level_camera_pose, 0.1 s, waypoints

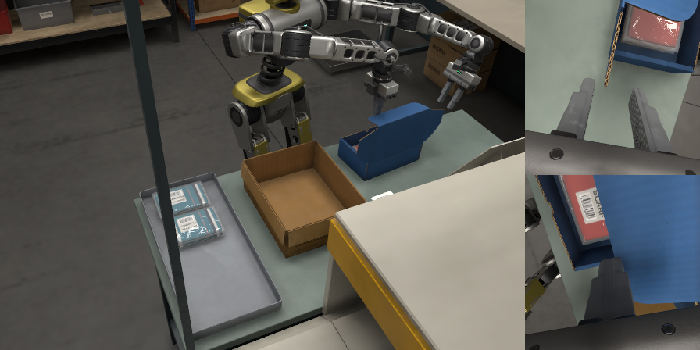R 378 967 1420, 1 100 -1, 47 -1 -88, 0. L 623 971 1477, -37 91 -20, -48 0 88, 35. Base. Camera 1200, 0 66 75, 100 0 0
R594742605501600499547499412000 L656743619463591480452500588035 B500500500

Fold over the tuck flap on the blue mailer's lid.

R587734603501600500547499412000 L655743619463591480452500588035
